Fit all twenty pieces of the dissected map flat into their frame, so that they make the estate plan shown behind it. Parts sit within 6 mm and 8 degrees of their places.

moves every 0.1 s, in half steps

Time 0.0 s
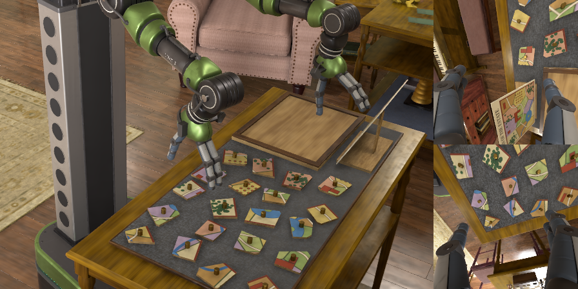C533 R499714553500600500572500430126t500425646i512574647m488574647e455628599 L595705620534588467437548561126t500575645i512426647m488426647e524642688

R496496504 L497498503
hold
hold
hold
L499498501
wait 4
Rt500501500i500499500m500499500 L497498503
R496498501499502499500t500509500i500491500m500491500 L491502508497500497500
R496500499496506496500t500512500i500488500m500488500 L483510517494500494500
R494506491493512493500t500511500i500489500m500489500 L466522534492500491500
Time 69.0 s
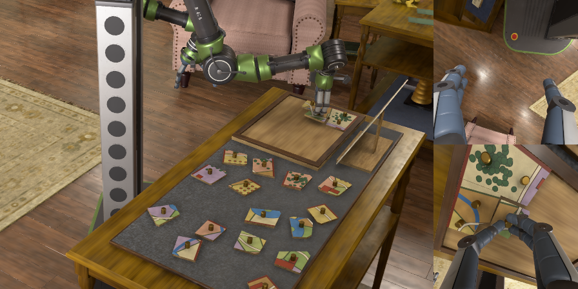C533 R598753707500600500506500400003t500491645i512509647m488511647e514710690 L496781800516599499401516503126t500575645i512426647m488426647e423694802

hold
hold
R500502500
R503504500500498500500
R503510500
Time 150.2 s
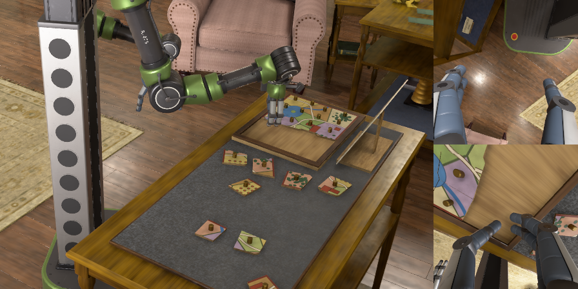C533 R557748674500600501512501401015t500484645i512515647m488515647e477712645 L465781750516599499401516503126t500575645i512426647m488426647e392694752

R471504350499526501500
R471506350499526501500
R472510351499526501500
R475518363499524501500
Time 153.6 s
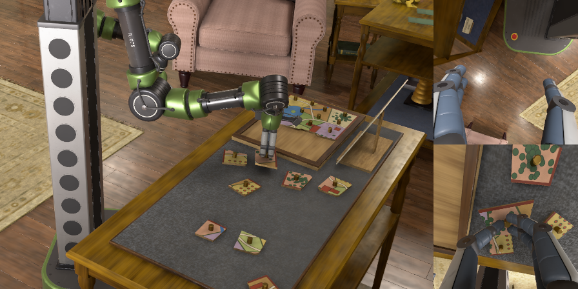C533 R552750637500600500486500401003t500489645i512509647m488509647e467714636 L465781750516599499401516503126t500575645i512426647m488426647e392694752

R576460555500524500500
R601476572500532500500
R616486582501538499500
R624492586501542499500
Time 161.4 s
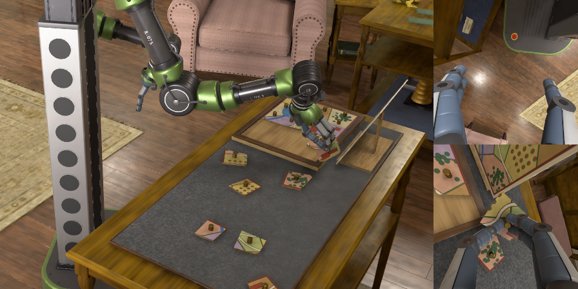C533 R590740633558582497563453438003t500489646i512509647m488510647e486708635 L465781750516599499401516503126t500575645i512426647m488426647e392694752

R471488562454428473500
R472492563451428478500
R474494562448430484500
R477496562445430489500
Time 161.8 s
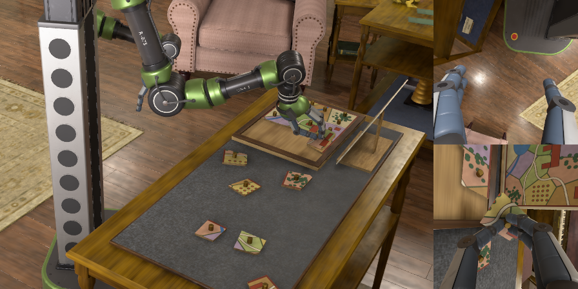C533 R586738643569573502572433480003t500489646i512509647m488510647e478712640 L465781750516599499401516503126t500575645i512426647m488426647e392694752

R480496559443430494500
R482498559443430497500
R484500558445430501500
R487500558445430506500
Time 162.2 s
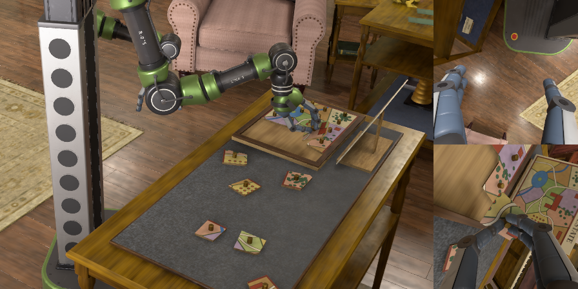C533 R583738653569572507568432529003t500489646i512509647m488510647e475712643 L465781750516599499401516503126t500575645i512426647m488426647e392694752

R489502555446428514500
R492504552447428518500
R495506549450430523500
R498508547452430528500
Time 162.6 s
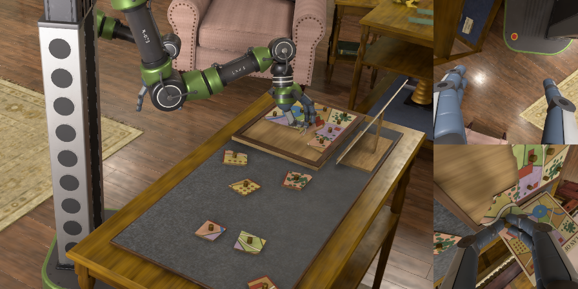C533 R581739661559580510552452571003t500489646i512509647m488510647e478711647 L465781750516599499401516503126t500575645i512426647m488426647e392694752

R500510545456430535500
R501514544460430539500
R502516540463432545500
R505518537466434548500
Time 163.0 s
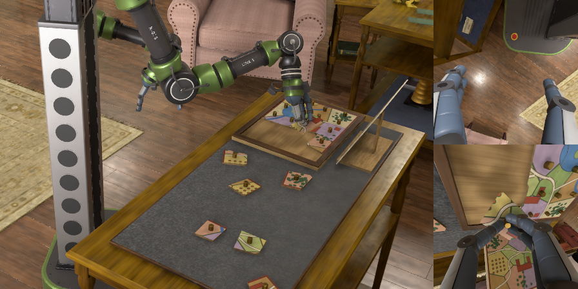C533 R581742669538592509526480594003t500489646i512509647m488510647e486708653 L465781750516599499401516503126t500575645i512426647m488426647e392694752

R507524535471434551500
R507530533475438549500
R505538526481448544500
R503542520488460534500
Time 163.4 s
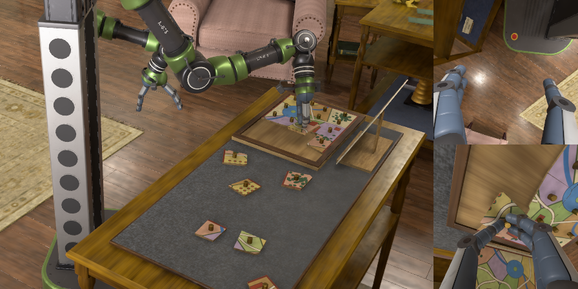C533 R582747674510600502495498600003t500489646i512509647m488510647e496701659 L465781750516599499401516503126t500575645i512426647m488426647e392694752

R501538510493476521500
R499532504497488511500
hold
hold
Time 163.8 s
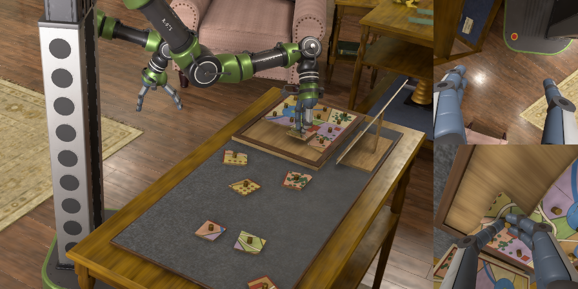C533 R582752675499600499484501599003t500489646i512509647m488510647e499699661 L465781750516599499401516503126t500575645i512426647m488426647e392694752

hold
hold
R499502501501494499500
R499506501501490499500
R497510500500490500500
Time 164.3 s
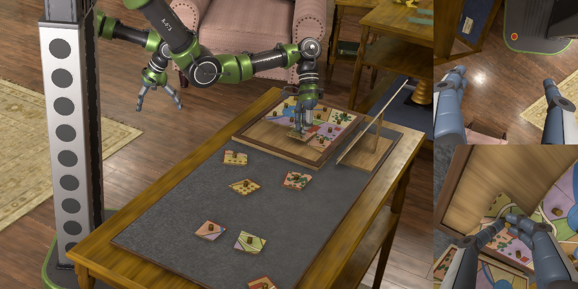C533 R582753676500600500482500598003t500489646i512509647m488510647e499699660 L465781750516599499401516503126t500575645i512426647m488426647e392694752

R497514500
R503514503
R507512504
R507510504
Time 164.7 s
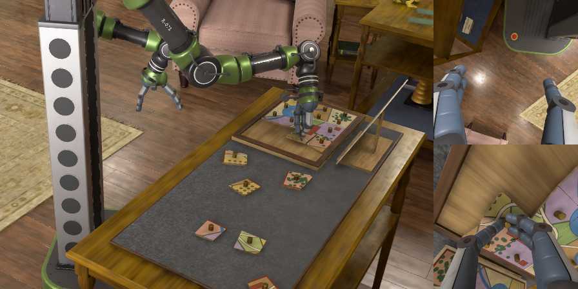C533 R582755676499600499480500598003t500489646i512509647m488510647e499699661 L465781750516599499401516503126t500575645i512426647m488426647e392694752

R503508503t500502499i500499500
R501506501t500501500i500499500m500499500
Rt500499500i500501500m500501500
Rt500498500i500503500m500503500
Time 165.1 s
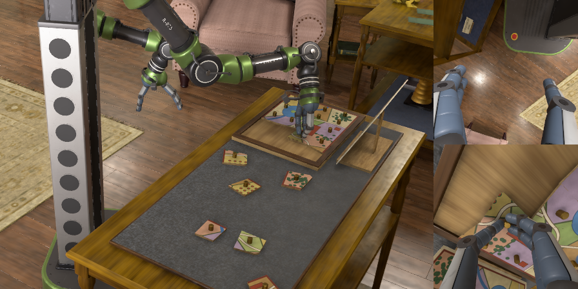C533 R583757676499600499480500598004t500489646i512509647m488510647e500698661 L465781750516599499401516503126t500575645i512426647m488426647e392694752

Rt500497500i500504500m500504500
Rt500496500i500505500m500505500
Rt500496500i500506500m500505500
Ri500504500
